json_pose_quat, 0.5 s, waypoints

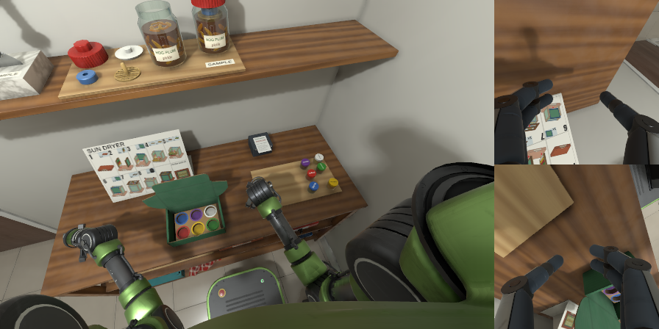R 451 -129 114, 8 18 -98, -87 49 2, 37, tips 0 -27 145, 12 26 147, -12 27 147. L 462 542 139, 45 35 -82, -2 92 38, 66, tips 0 42 145, 12 -41 147, -12 -41 147. Base. Camera 101 -17 939, 54 -14 -83, -25 -97 0
{"right": {"position": [0.451, -0.129, 0.114], "rotation": [0.080, -0.500, 0.861, 0.056], "gripper": 0.037, "thumb": [0.000, -0.027, 0.145], "index": [0.012, 0.026, 0.147], "middle": [-0.012, 0.027, 0.147]}, "left": {"position": [0.462, 0.542, 0.139], "rotation": [0.229, 0.036, 0.954, 0.192], "gripper": 0.066, "thumb": [0.000, 0.042, 0.145], "index": [0.012, -0.041, 0.147], "middle": [-0.012, -0.041, 0.147]}, "base": [0.000, 0.000, 0.000]}

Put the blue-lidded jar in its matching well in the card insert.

{"right": {"position": [0.458, -0.352, 0.114], "rotation": [0.114, -0.292, 0.949, 0.034], "index": [0.012, 0.027, 0.147]}, "left": {"gripper": 0.067}}
